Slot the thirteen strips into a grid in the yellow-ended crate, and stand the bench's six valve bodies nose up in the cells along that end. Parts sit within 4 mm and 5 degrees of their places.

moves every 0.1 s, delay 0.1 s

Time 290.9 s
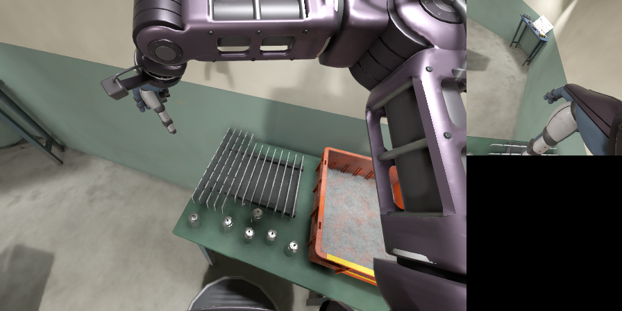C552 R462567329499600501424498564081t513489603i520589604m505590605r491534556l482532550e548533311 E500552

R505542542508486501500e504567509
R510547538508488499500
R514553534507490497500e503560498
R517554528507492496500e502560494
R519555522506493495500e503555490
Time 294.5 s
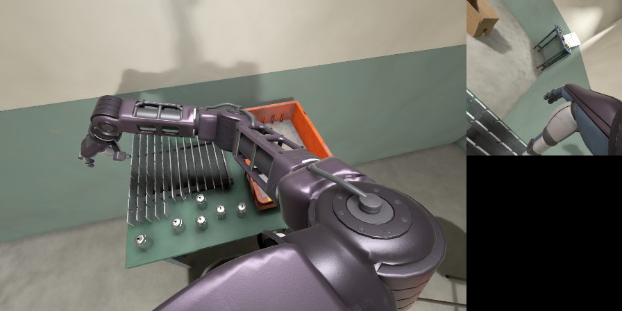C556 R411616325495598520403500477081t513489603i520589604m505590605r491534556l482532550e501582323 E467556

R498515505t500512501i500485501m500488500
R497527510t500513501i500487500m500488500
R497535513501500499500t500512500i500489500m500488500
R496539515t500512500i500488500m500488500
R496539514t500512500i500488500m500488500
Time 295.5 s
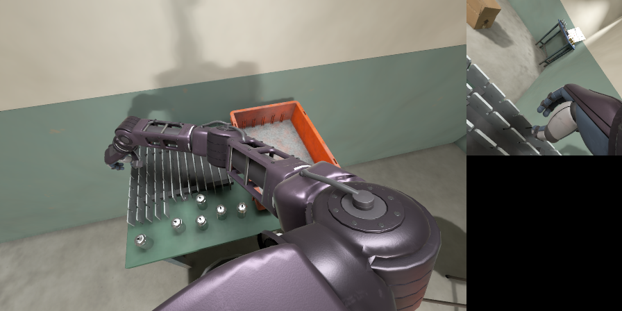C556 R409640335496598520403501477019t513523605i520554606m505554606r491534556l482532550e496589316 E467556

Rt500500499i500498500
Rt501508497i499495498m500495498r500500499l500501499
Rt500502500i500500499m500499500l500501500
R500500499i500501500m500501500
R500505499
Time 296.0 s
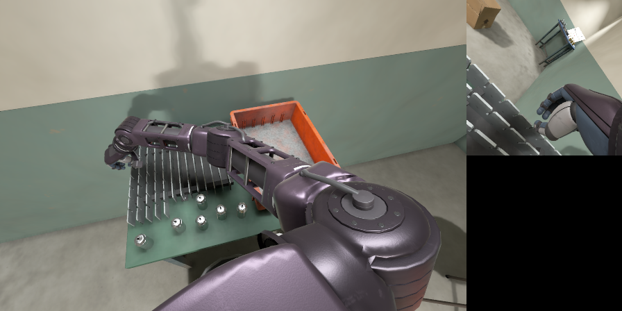C556 R409640335496598521403501477011t513527604i520551605m505551605r491534555l482533550e496589316 E467556

R500512498m500501500
R499518498
R499521499500499501500
R499519499
R500516499
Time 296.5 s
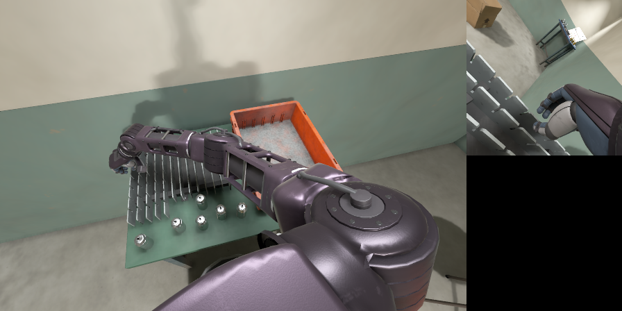C556 R409649335495598520403500477013t513526605i520553605m505552605r491534555l482533550e494592313 E467556

R499509498
hold
hold
Rt500505500i500495500m500495500
hold
Rt500505500i500495500m500495500
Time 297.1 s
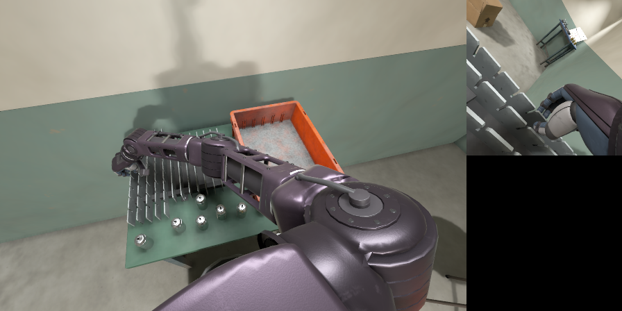C556 R409652335495598520403500477009t513528605i520550605m505550605r491534555l482533550e493593311 E467556

Rt500505500i500495500m500495500
Rt500505500i500495500m500495500
Rt500505500i500495500m500495500
Rt500504498i500499499m500499499
Rt501509496i499497498m500497497r500500498l501500498
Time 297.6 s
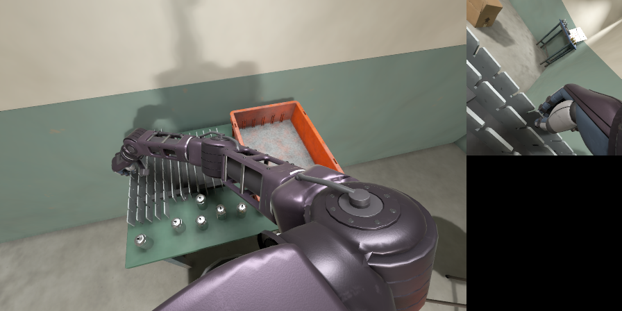C556 R409652335495598520403500477000t513532606i520545606m505545606r491534555l482533550e493593312 E467556

R500498499t501510496
R500489499t501511496i499495498m499495497r500500497
R500478499t501510497m499495498l501500498
R500464499t501509497r500500498
R500452499r500500498l500500498
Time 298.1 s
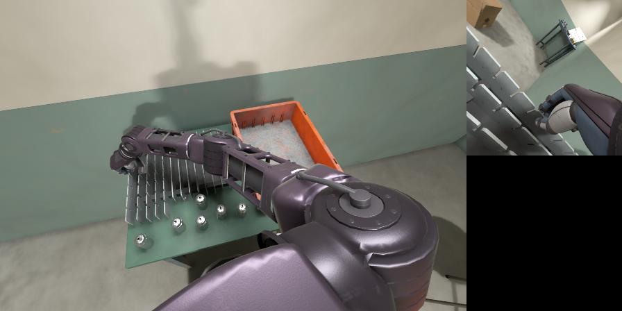C556 R409646335495598520403500477000t513534604i520545605m505545605r492534552l482533547e496590315 E467556

R501445499e508478519
R504446499r500500498l500500498
R515450500
R529459502500499500500r500501498l500501498
R542473505500498501500
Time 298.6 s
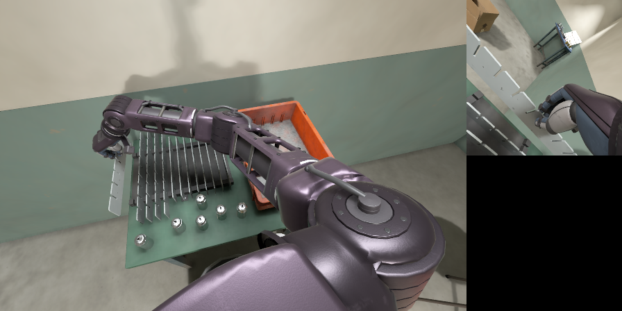C556 R413619336495598521403500477000t513534604i520545605m505545605r492533550l482533545e505581325 E467556

R551486507499498501500
R555496508499498501500
R554500507499497500500r500501499l500501499
R554501507499497500500
R555501507499498501500
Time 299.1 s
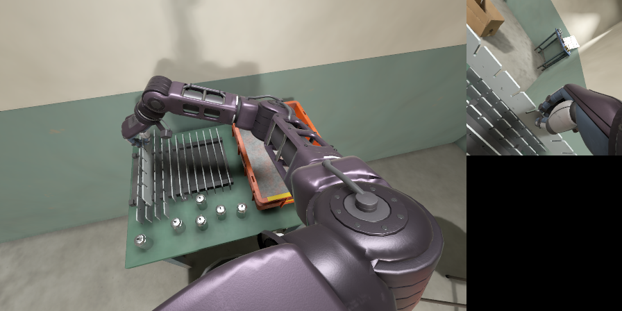C556 R439614339492598520404498473000t513534604i520545605m505545605r492535548l482535543e531582329 E467556

R556501507499498501500
R556501507500498501500r500501499e555490494
R554501507500498501500
R555500507499498501500
R554500507499497500500
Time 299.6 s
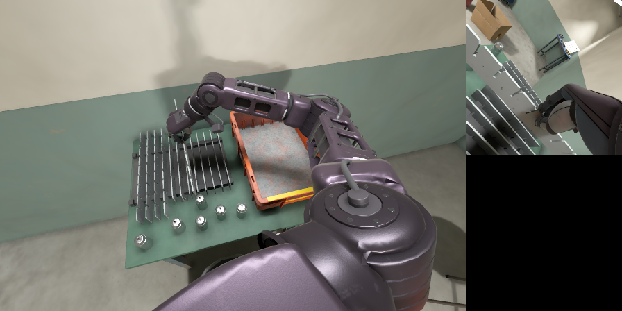C556 R468614344489598519405495469000t513534604i520545605m505545605r492536547l482535543e559578325 E467556

R554500508499497500500
R553500508500498501500
R554500508500498501500
R554500507
R554500507499498500500
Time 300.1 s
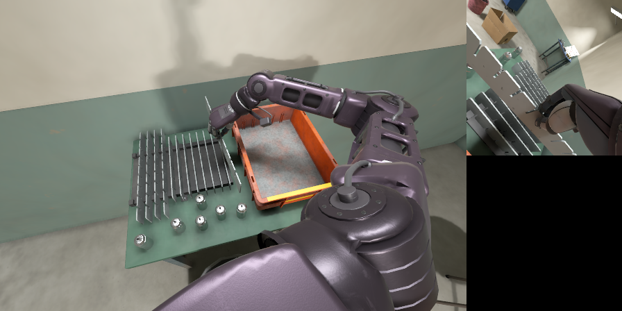C556 R496615348486597518406493465000t513534604i520545605m505545605r492536547l482535543e581567315 E467556

R553500507499498501500
R550500507500498501500
R540500506500498500500
R528499504500498500500
R513500502
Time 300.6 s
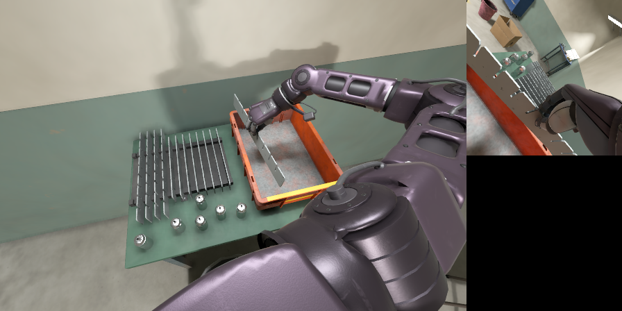C556 R521615352484597517408492463000t513534604i520545605m505545605r492536547l482535543e590556308 E467556

R504500500
hold
hold
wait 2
R498500499
R498501500
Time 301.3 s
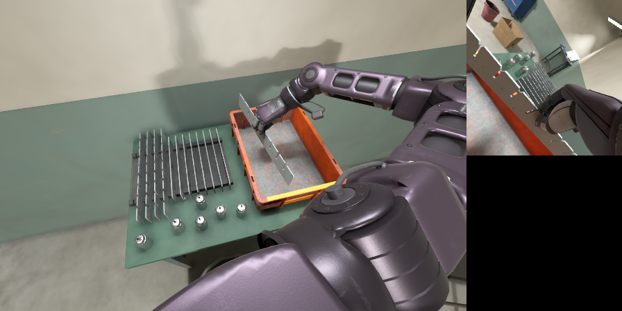C556 R523615352484597517408492462000t513534604i520545605m505545605r492536547l482535543e591555307 E467556

hold
hold
hold
R498506499500500499500
R497513499500500498500
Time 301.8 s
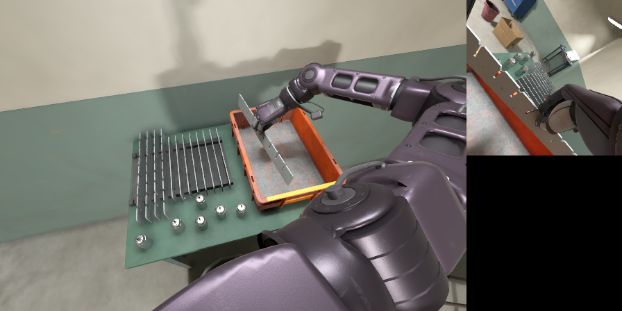C556 R523616352485597517408492462000t513534604i520545605m505545605r492536547l482535543e590556308 E467556

R497518499501499498500
R497521498501499498500
R498524498501500498500i498494498
R498526498
R499524499500501500500
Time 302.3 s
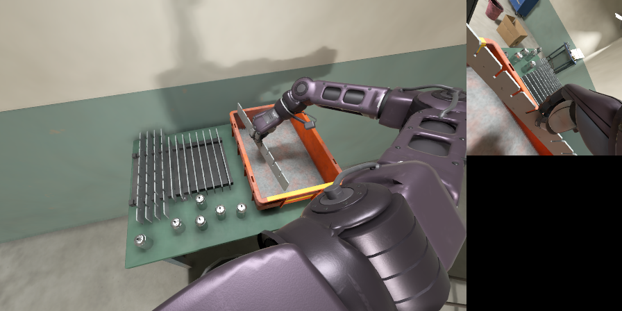C556 R522628352488598517408495461000t513534604i520545605m505545605r492536547l482535543e588562309 E467556

R499521500500503500500
R499515499500506500500
R499510499500507500500
R499505499501507500500
R499502499501506500500
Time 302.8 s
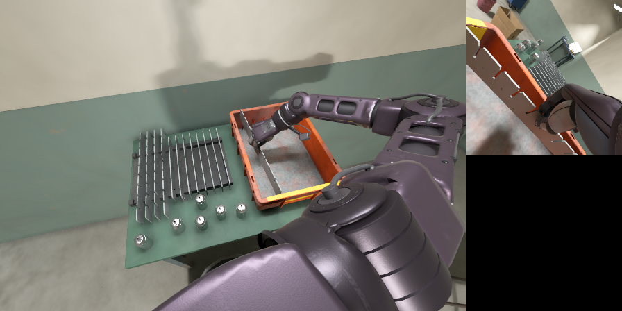C556 R522635352489598519405495470000t513534604i520545605m505545605r492536547l482535543e588565309 E467556

R499500499500505499500
R499500499500504499500
hold
R500500499500501500500
hold
